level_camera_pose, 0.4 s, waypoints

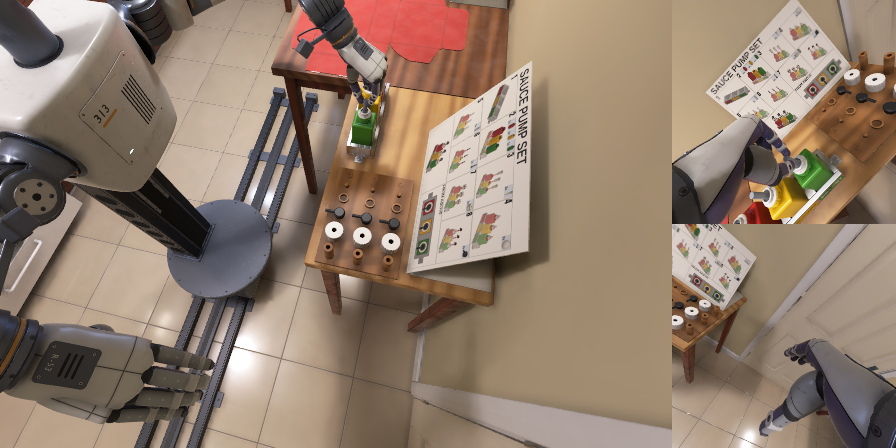R -229 432 14, 0 100 0, 97 0 -23, 96, tips 15 -12 123, 21 106 124, 4 106 125, -13 107 122, -28 104 102. L 49 606 576, 4 100 -3, -88 4 47, 0, tips 15 -36 124, 16 -57 125, 6 -44 67, -10 -42 59, -22 -40 54. Base. Camera 1626, -3 92 40, 100 3 0
R443608253500600500597500477096t500500500i500500500m500500500r500500500l500500500 L512651394504600497412504547000t500500500i500500500m500500500r500500500l500500500 B500500500

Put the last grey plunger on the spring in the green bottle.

L512651394504600497412504547002t500503500i500496500m500500501l500500501
